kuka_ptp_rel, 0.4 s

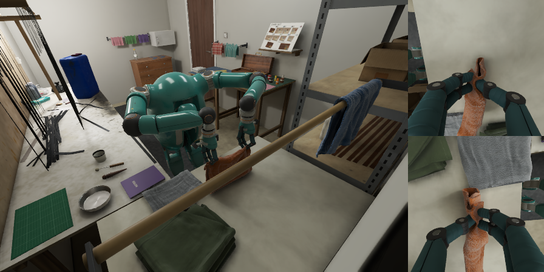R joints 88 43 -67 91 -94 93 68, 492 -87 984, 7 -1 -100, -100 3 -7, 1, tips 0 -9 143, 12 10 145, -12 9 145. L joints 94 49 -78 90 -87 85 63, 505 128 984, 6 2 -100, 100 3 6, 2, tips 0 8 142, 12 -10 145, -12 -13 145. Torso joints 487. Base. Camera 1040 -444 1554, -72 43 -54, 54 84 -5

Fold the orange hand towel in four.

R: PTP_REL {A1 4.31, A2 -2.07, A3 0.92, A4 -8.78, A5 0.91, A6 1.86, A7 -8.01}
R: GRIP(0.0)
L: PTP_REL {A1 3.06, A2 -0.07, A3 1.44, A4 -3.70, A5 1.10, A6 2.40, A7 -2.44}
L: GRIP(0.0)
